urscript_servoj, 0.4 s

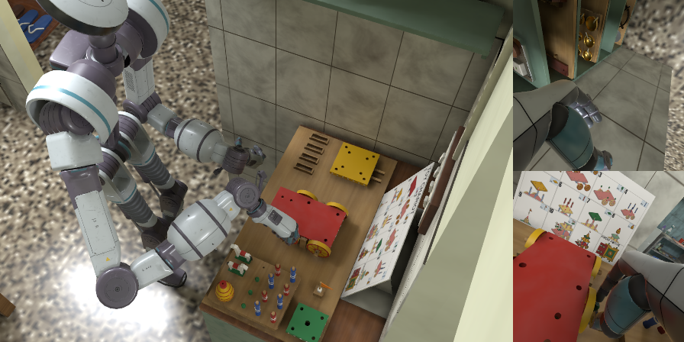R joints 43 44 -54 119 14 -85 75, 622 -167 921, 9 4 -100, 96 -28 7, 10, tips 22 36 153, 23 78 155, 9 56 78. L joints -4 2 -17 106 132 99 156, 332 275 711, -44 83 -34, -71 -9 70, 56, tips 22 -19 153, 30 -96 155, 6 -96 154. Torso joints 558. Base. Camera 834 -949 2585, -19 50 -84, 95 31 -3
servoj([0.7531, 0.7672, -0.9390, 2.0707, 0.2527, -1.4852, 1.3023]) # right
rq_move(233) # right
set_thumb([0.022, 0.036, 0.153]) # right
set_index([0.023, 0.078, 0.155]) # right
set_middle([0.009, 0.056, 0.078]) # right
servoj([-0.0734, 0.0421, -0.2918, 1.8544, 2.3123, 1.7349, 2.7300]) # left
rq_move(134) # left
set_thumb([0.022, -0.019, 0.153]) # left
set_index([0.030, -0.096, 0.155]) # left
set_middle([0.006, -0.096, 0.154]) # left
set_torso([0.558])
set_base([0.000, 0.000, 0.0000])

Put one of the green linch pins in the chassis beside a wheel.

servoj([0.7915, 0.8424, -0.9293, 2.1205, 0.3667, -1.4069, 1.1928]) # right
rq_move(231) # right
set_thumb([0.023, 0.035, 0.153]) # right
set_middle([0.009, 0.056, 0.081]) # right
servoj([-0.0739, 0.0418, -0.2925, 1.8536, 2.3115, 1.7354, 2.7304]) # left
set_thumb([0.022, -0.020, 0.153]) # left
set_base([0.000, 0.000, -0.0001])
